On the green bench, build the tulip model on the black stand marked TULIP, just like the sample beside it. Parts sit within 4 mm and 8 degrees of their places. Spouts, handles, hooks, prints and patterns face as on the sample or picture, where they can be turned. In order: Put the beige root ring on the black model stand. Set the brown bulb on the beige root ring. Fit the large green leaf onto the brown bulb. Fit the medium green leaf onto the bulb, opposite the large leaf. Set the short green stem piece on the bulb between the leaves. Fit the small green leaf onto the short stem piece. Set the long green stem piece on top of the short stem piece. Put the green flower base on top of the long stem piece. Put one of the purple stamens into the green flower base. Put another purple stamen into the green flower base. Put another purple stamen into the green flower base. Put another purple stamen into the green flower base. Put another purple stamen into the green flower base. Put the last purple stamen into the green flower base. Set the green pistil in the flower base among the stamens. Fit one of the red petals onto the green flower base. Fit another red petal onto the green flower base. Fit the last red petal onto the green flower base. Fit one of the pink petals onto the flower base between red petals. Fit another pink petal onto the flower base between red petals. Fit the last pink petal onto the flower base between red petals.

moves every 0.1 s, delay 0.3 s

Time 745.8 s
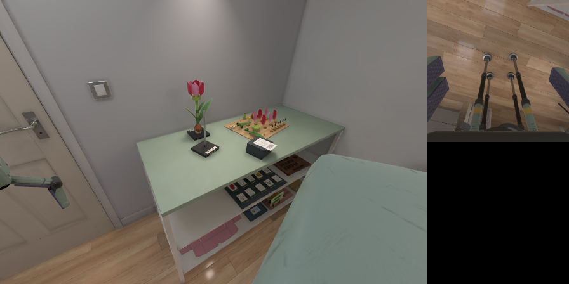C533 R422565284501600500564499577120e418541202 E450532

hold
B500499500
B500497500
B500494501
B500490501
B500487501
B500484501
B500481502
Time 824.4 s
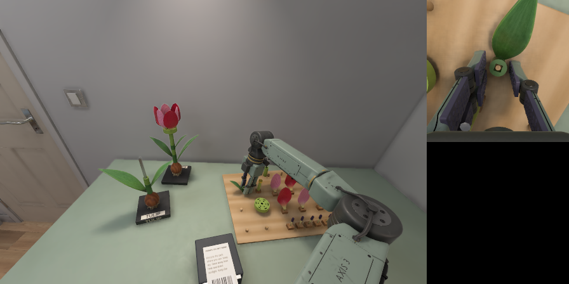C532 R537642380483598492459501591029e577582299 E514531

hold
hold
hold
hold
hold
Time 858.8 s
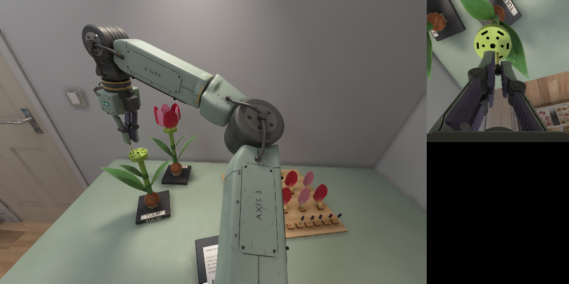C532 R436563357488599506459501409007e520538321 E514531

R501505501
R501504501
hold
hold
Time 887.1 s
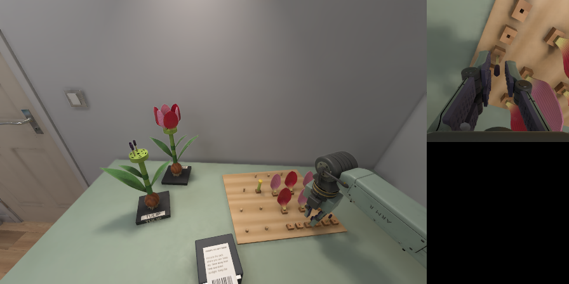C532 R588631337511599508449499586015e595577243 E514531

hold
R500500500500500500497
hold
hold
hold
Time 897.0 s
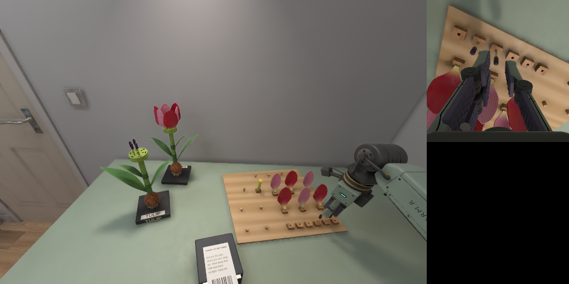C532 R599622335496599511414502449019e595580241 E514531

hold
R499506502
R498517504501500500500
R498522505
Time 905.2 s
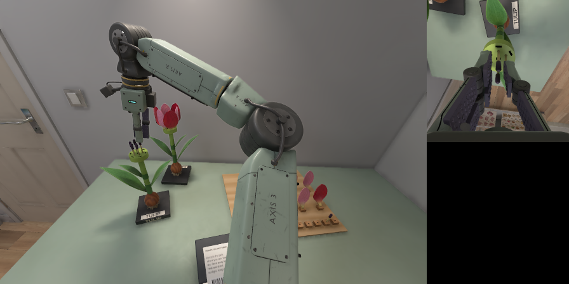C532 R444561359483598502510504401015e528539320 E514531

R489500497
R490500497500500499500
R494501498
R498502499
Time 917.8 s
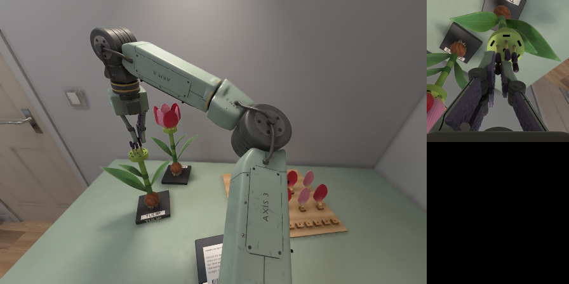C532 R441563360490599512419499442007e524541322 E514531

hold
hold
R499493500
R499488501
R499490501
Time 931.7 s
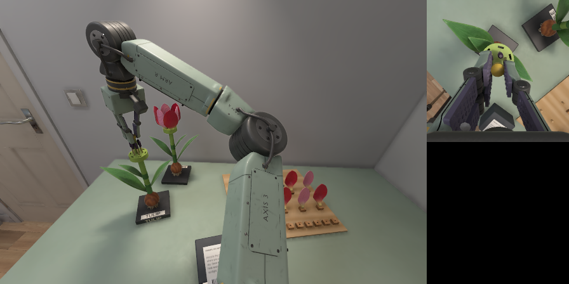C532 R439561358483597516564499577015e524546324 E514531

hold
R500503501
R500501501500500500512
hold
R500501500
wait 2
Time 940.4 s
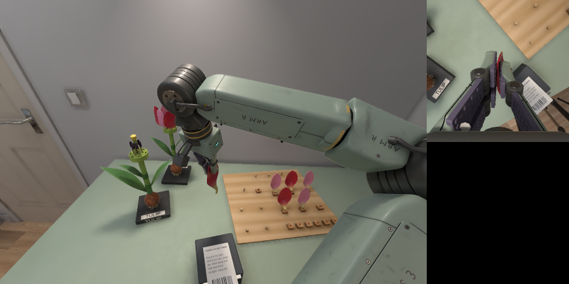C532 R496576339518594528582501443002e569537287 E514531

R433482505504486502500e450496534
R433483506504486502500e447498531
R432482506504486501500e444500528
R433483506505486501500e445497520
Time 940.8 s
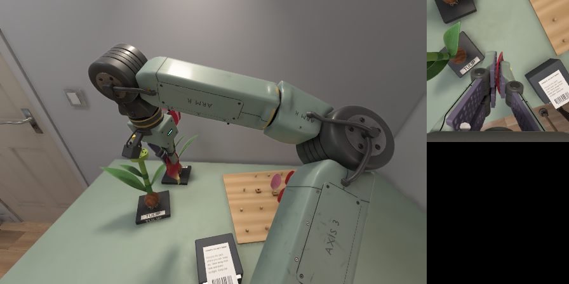C532 R464568340508593535593505464002e545535308 E514531

R433482507506486501500e444501517
R433481508506485501500e442504514
R438484516506484500500e447501507
R446485525506484498500e455498501
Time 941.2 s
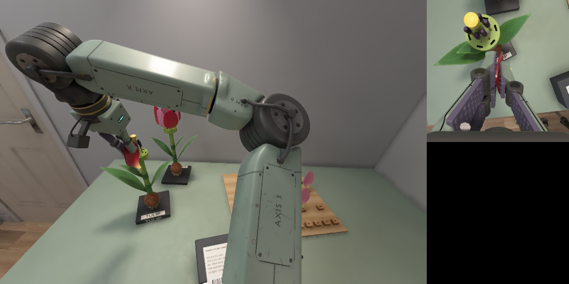C532 R439561342501591540598507481002e527534316 E514531

R477491530504489497500
R507499532502494497500
R525503524501497499500
R525504510500499500500
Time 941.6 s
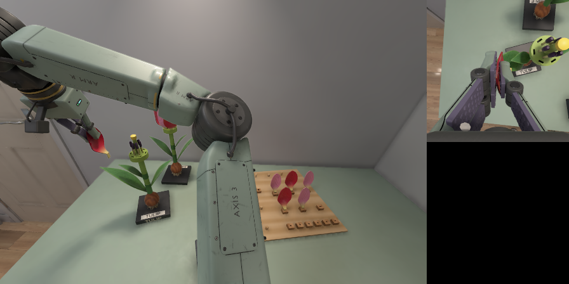C532 R415554350494589546600505504002e504535320 E514531

R521504503
R518504502
R512503502
hold
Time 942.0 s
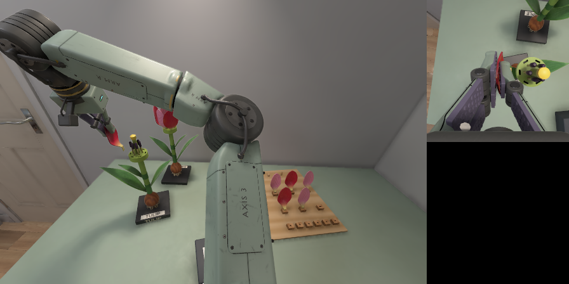C532 R423555357493588547600504508002e509536321 E514531

hold
hold
R499502501
R498503502
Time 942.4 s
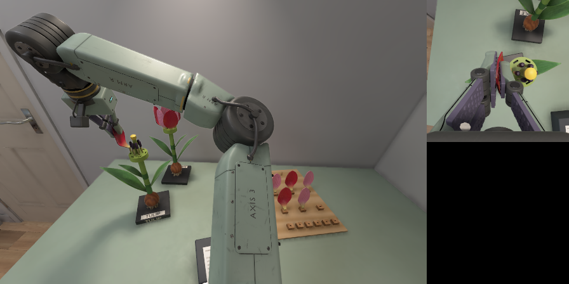C532 R427556358494588546600503507002e514537321 E514531

hold
hold
hold
R499500500
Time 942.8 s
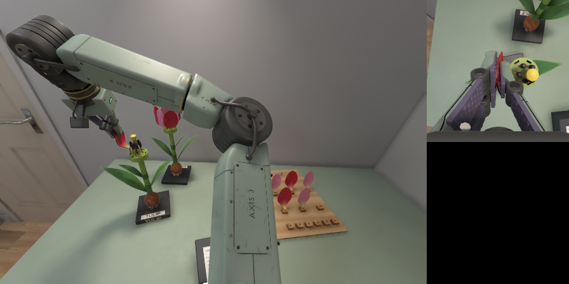C532 R427557358494588546600503507002e514537321 E514531

R498500501
hold
hold
hold
R499500500
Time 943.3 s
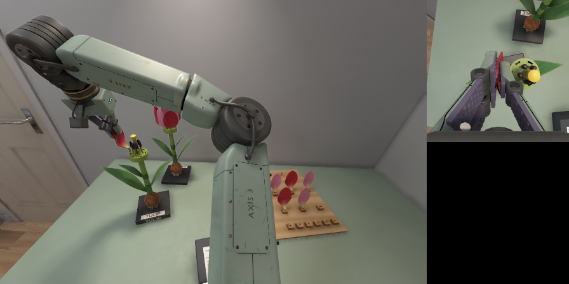C532 R426557359494588546600503507002e513537321 E514531

R498500500
hold
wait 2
R499500499502499500500
R498500498504499500500
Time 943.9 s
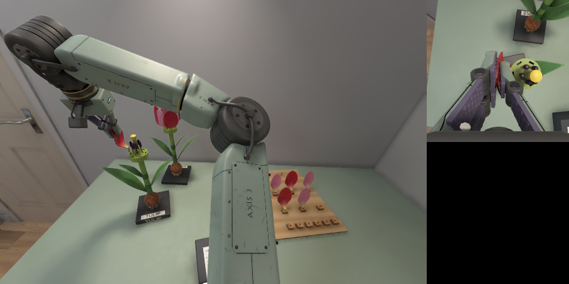C532 R426557359494588546600503507002e513537321 E514531

R499500498
hold
R500500500
hold
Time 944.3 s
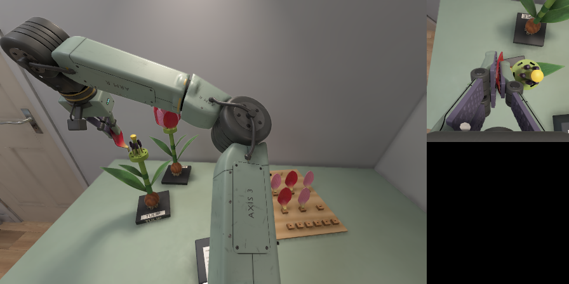C532 R425557358493587549600503508002e513537321 E514531

hold
R500500499
R501500499
hold
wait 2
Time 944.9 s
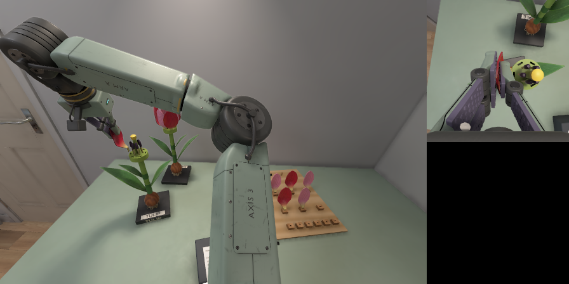C532 R425557358493587549600503508002e513537321 E514531

R499500500
R498500500
hold
hold
hold
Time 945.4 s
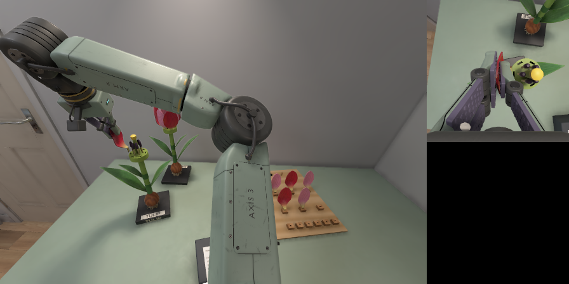C532 R425557358493587549600503508002e513537321 E514531

R504500501496500499500
R508501501492500499500
R506501501493500499500
hold
hold
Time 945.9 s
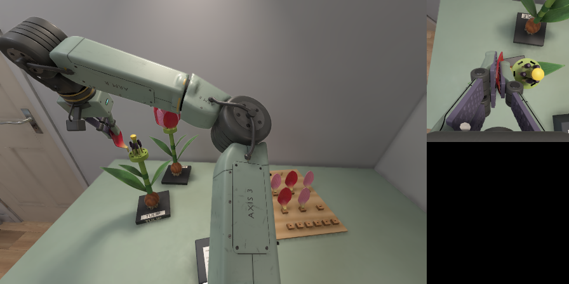C532 R426557358494589546600502508002e513537321 E514531

hold
hold
R500500499
hold
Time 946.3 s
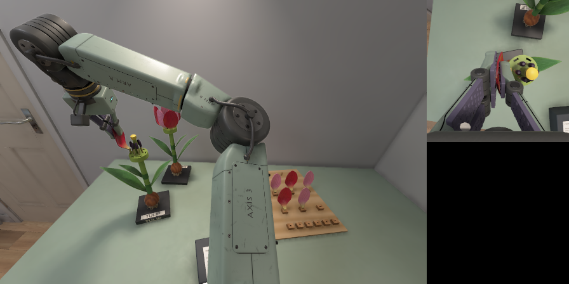C532 R427557358495590542600502508002e513538321 E514531

R500501500
R500502500
R500503500
R501504500
R501504500
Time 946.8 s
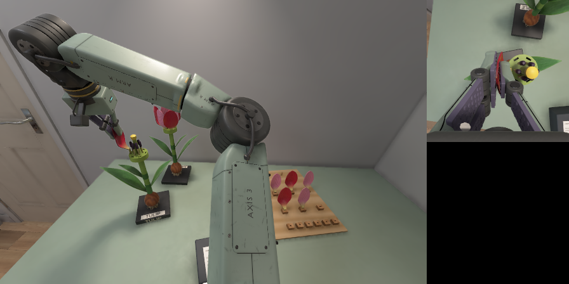C532 R427557358495590542600502508002e513537321 E514531

R501503500
hold
hold
hold
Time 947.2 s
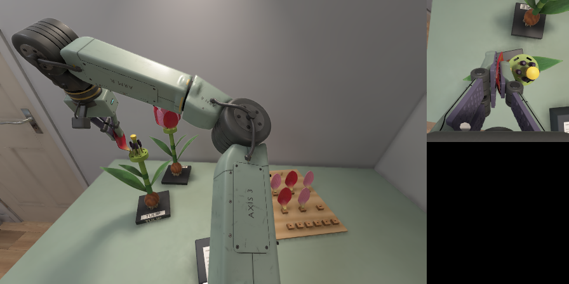C532 R427559358494590542600502508002e513538322 E514531

R501503500
R501505501
R502506501
R502506501
R503506501
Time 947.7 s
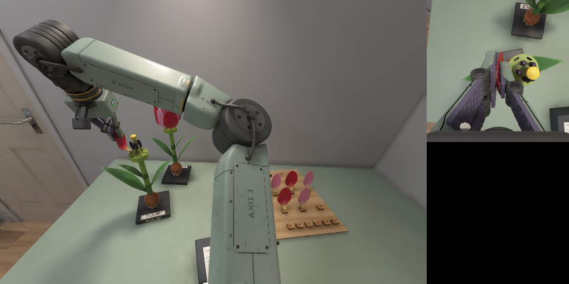C532 R427560358494590543600502508002e514539322 E514531

R503506501
hold
R503505502499501499500
hold
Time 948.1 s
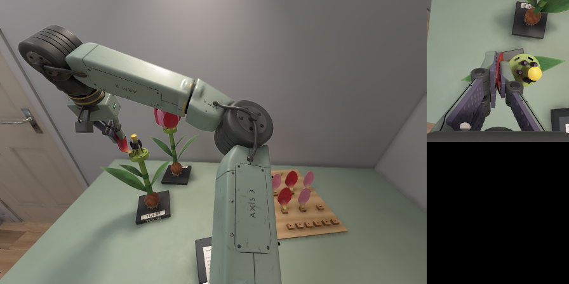C532 R428561358494590543600503508002e515539322 E514531

hold
R503505502
R503506502
hold
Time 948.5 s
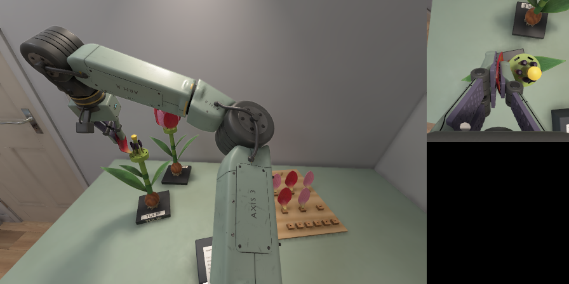C532 R428561358493590543600504508002e516540323 E514531

hold
R501503501
R499501500499501499510
hold
R500500500500500499500
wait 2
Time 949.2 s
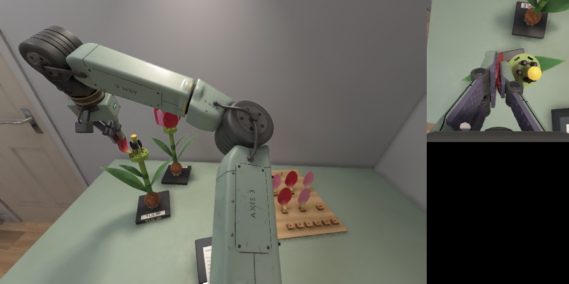C532 R428561358494590542600503508005e515539322 E514531

hold
hold
R500489494
R501478488e496492495
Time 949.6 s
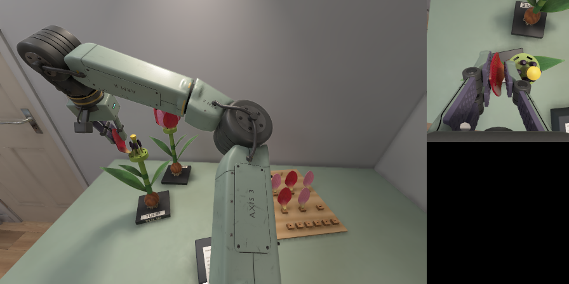C532 R428561358494590542600502508016e514539322 E514531

R502471484
R502471484501500501500
R502473486501500502500
R505479488501501502508
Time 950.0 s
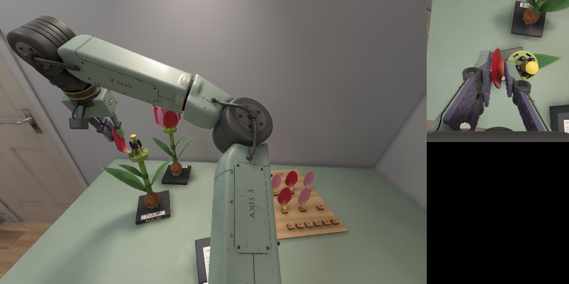C532 R428555354494590542600503508016e513536320 E514531

R521496494499506502500
R538514501496512502500
R553526505494516503500
R560531505493518502500e549521501
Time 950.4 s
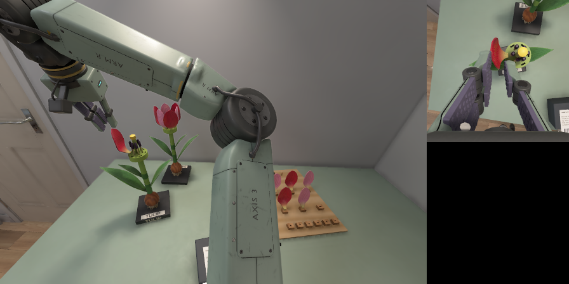C532 R429545349493590544600505507016e514532318 E514531

R562531505493519501500e548522497
R561531505493520501500e546521492
R562531505494520501500e547516484
R562530505494520500500e547506474
